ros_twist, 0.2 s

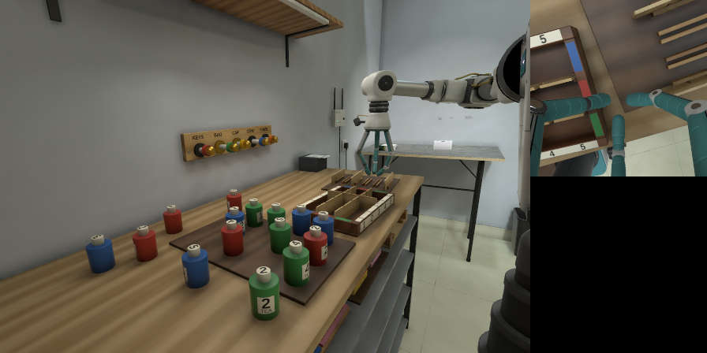R 412 -309 90, 3 -1 -100, -70 -72 -1, 21, tips 0 -17 199, 14 8 199, -14 8 199. Base. Camera 104 604 303, 65 -72 -23, -75 -66 -5

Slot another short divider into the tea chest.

twist: {linear: {x: -0.016, y: -0.119, z: 0.001}, angular: {x: 0.03, y: 0.03, z: -0.70}}
gripper: {position: 0.021}
thumb: {thumb_x: 0.000, thumb_y: 0.000, thumb_z: 0.000}
index: {index_x: 0.000, index_y: 0.000, index_z: 0.000}
middle: {middle_x: 0.000, middle_y: 0.000, middle_z: 0.000}
cmd_vel: {linear: {x: 0.000, y: 0.000}, angular: {z: 0.00}}
